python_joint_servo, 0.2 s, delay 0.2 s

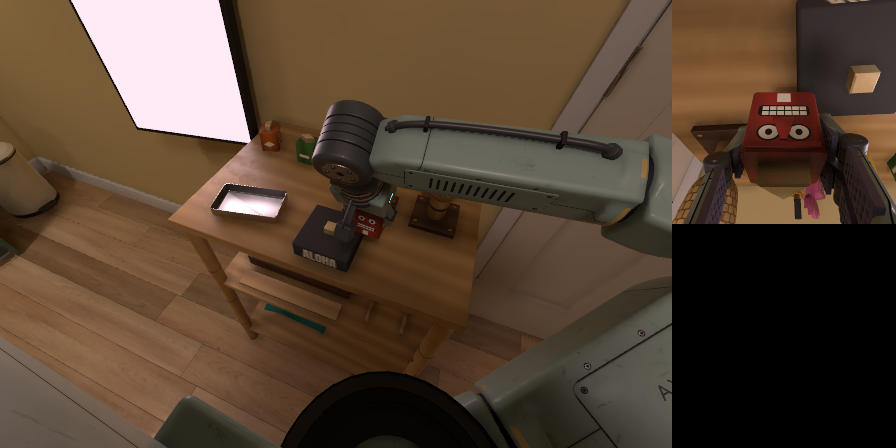R joints 49 110 -72 140 89 -89 97, 596 127 103, 47 -2 -88, 4 100 0, 53. Torso joints 557. Base. Camera 227 33 504, 60 27 -75, 42 -91 0
arm.servo_j([0.848, 1.923, -1.250, 2.439, 1.555, -1.559, 1.694])
arm.gripper.move(0.053)
torso.move(0.557)
base.move(0.000, 0.000, 0.000)

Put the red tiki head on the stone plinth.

arm.servo_j([0.777, 1.867, -1.213, 2.422, 1.551, -1.615, 1.660])
arm.gripper.move(0.044)
